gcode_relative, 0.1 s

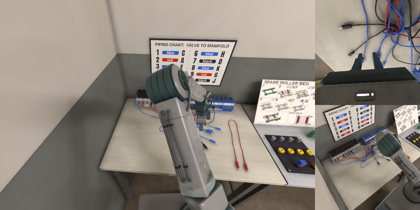R 502 -126 87, -5 -18 -98, 97 -26 0, 30. Base. Camera 7 148 707, 75 -2 -66, -2 -100 0

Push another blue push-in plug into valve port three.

G91 G1 X-10.3 Y-14.7 Z-3.3 A0.0 B0.0 C-3.0 S29.9
